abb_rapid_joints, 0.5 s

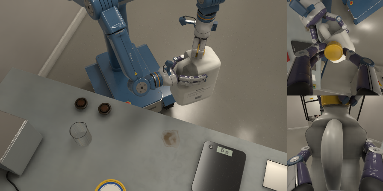R joints 117 -13 75 -82 82 125, 621 103 1089, 0 99 -12, 99 1 11, 110, tips 0 -62 146, 12 66 148, -12 65 147. L joints 149 -12 74 15 -71 -38, 612 117 1185, 5 -8 -100, -76 64 -9, 37, tips 0 25 144, 12 -28 146, -12 -30 146. Torso joints 767. Camera 1166 -308 2036, -47 17 -87, 41 91 -5
T_ROB_R: MoveAbsJ [117.2,-12.7,75.0,-82.2,81.7,124.8], vmax, fine, tool0;
T_ROB_R: g_MoveTo 110.0;
T_ROB_R: Set_thumb [0.0,-61.6,145.9];
T_ROB_R: Set_index [11.5,66.0,147.7];
T_ROB_R: Set_middle [-11.5,65.1,146.9];
T_ROB_L: MoveAbsJ [149.4,-11.8,74.1,15.2,-70.8,-38.4], vmax, fine, tool0;
T_ROB_L: g_MoveTo 37.3;
T_ROB_L: Set_thumb [0.0,25.1,144.5];
T_ROB_L: Set_index [11.5,-28.3,146.4];
T_ROB_L: Set_middle [-11.5,-30.3,145.9];
Set_torso [766.8];

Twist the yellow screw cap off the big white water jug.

T_ROB_R: MoveAbsJ [118.3,-12.8,76.4,-82.0,81.7,123.4], vmax, fine, tool0;
T_ROB_R: g_MoveTo 95.2;
T_ROB_R: Set_thumb [0.0,-22.7,145.3];
T_ROB_R: Set_index [11.5,36.1,151.4];
T_ROB_R: Set_middle [-11.5,30.8,149.0];
T_ROB_L: MoveAbsJ [149.5,-12.5,73.5,15.4,-71.7,21.3], vmax, fine, tool0;
T_ROB_L: g_MoveTo 22.4;
T_ROB_L: Set_thumb [0.0,-8.7,128.6];
T_ROB_L: Set_index [11.5,0.5,135.8];
T_ROB_L: Set_middle [-11.5,-3.5,137.5];
